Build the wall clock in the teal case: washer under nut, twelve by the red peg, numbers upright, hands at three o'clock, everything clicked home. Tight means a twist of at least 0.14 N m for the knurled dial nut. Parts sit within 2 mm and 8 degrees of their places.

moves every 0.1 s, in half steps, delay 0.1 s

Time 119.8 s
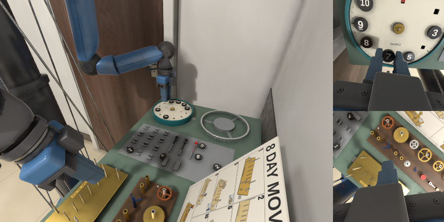C534 R463575302541589520543500410000e381554335 L496604431498600500451499413023e418556424

L494504527
L499502508
hold
hold
L500522500
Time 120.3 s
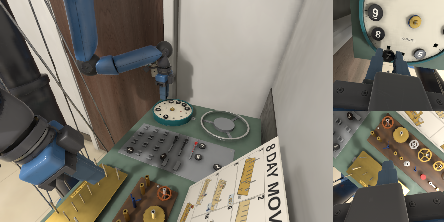C534 R463575302541589520543500410000e381554335 L494605436499600501457500410023e417556422

L498542500502500500500
L498532500
L500514500500500498510
L500504500500500498506
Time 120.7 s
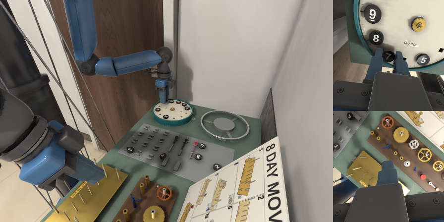C534 R463575302541589520543500410000e381554335 L494611436499600502457501410023e416556422

L500502500500500500500
hold
hold
hold
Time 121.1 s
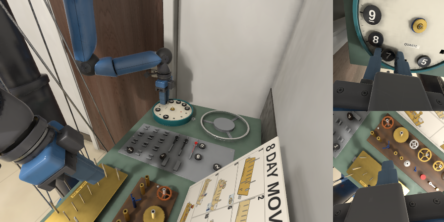C534 R463575302541589520543500410000e381554335 L494612436499600501457501410029e416556422

hold
hold
L500494500498500498500
L502490500498500498483
L500492500
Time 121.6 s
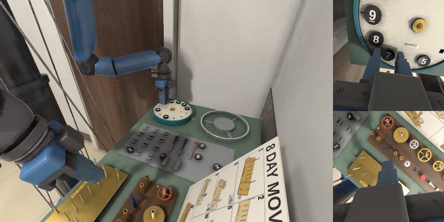C534 R463575302541589520543500410000e381554335 L494611436500600501457500410029e416556422

hold
L500500500
hold
hold
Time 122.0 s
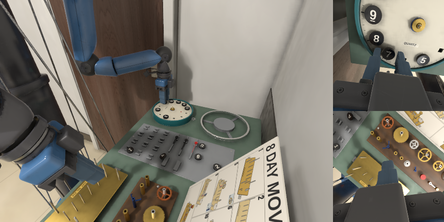C534 R463575302541589520543500410000e381554335 L495610436500600501457500410027e416556422

hold
hold
L500500500
L500508500
L500516500
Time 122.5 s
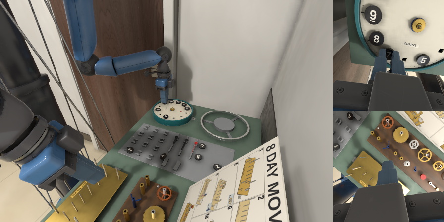C534 R463575302541589520543500410000e381554335 L495611436500600501457500410012e416556422

L500520500
L500528500
L498528500
L498528500498500502500
